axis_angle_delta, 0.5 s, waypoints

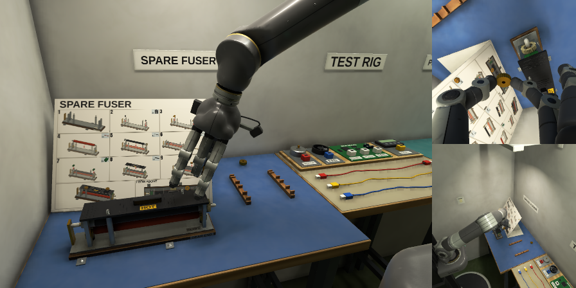R 583 242 141, 15 26 -95, -88 48 -1, 22, tips 0 -24 175, 30 99 175, 0 21 178, -30 95 176. Camera 31 351 440, 89 -23 -39, -24 -97 3

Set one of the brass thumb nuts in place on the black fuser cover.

position: -4.0 4.9 -0.5; rotation: 0.37 0.73 0.58 0.3; gripper: 0.7; thumb: 0.0 0.6 -0.2; index: 0.0 0.0 0.0; middle: 0.0 -1.0 -0.3; ring: 0.0 0.0 0.0
